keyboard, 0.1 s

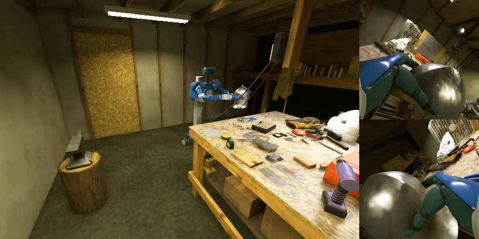R 779 441 2025, 69 13 71, 72 1 -69, 96, tips 4 -22 117, 18 112 121, 2 111 124. L 897 396 2144, -72 12 -69, -68 9 73, 96, tips 14 22 119, 21 -106 124, 4 -112 124. Base. Camera 1553, 0 35 94, 100 0 0

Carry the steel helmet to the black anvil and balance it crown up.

B -20 -23 1.5
